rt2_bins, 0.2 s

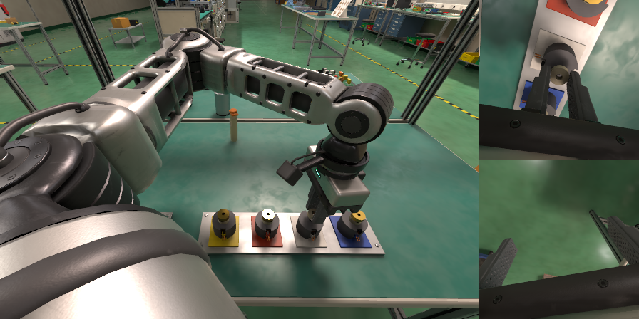R 250 -420 282, 0 1 -100, 20 98 1, 110. L 350 130 78, 0 0 -100, 58 82 0, 21. Base. Head 49 41. Camera 96 63 403, 50 56 -66, 75 -66 0

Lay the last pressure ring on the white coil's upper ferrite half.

0 128 128 128 128 128 128 0 128 128 124 128 128 128 213 128 128 128 128 128
